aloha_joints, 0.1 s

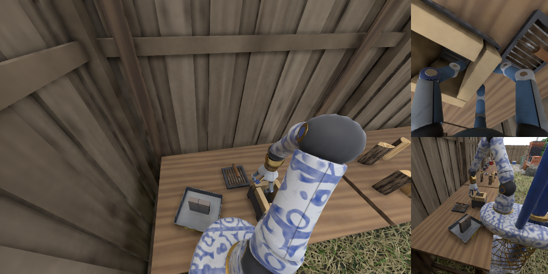R joints 33 24 8 123 -10 33 -25, 391 -171 129, -2 -3 -100, 99 12 -3, 54, tips 0 -38 147, 27 19 146, -28 19 145. Torso joints 542. Base. Camera 23 148 813, 74 -2 -67, -3 -100 0
[0.582, 0.427, 0.147, 2.153, -0.173, 0.583, -0.428, 0.38, 0.000, -0.038, 0.147, 0.027, 0.019, 0.146, -0.028, 0.019, 0.145, 0.542, 0.000, 0.000, 0.000]

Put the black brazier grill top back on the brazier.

[0.584, 0.418, 0.149, 2.153, -0.170, 0.592, -0.431, 0.41, 0.000, -0.038, 0.147, 0.032, 0.019, 0.146, -0.032, 0.019, 0.146, 0.542, 0.000, 0.000, 0.000]
